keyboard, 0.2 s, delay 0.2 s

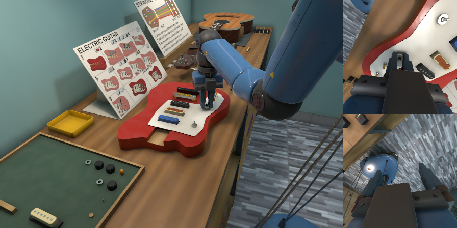R 474 410 961, 0 100 0, 74 0 67, 94. L 105 457 747, 0 100 0, -99 0 -12, 17. Base. Camera 529, -2 55 83, 100 4 0

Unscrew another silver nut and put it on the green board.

L> a3 r15 s2 x17
